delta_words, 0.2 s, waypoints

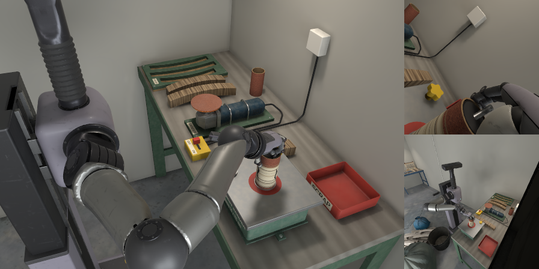R 174 590 621, 24 95 19, 74 -31 60, 54, tips 13 5 104, 20 72 106, 5 72 105, -8 34 55. Base. Camera 803, 0 64 77, 100 0 0

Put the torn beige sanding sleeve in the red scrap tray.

R up 7 close 17t501513500i499495500m500493499r500500497 B500500500
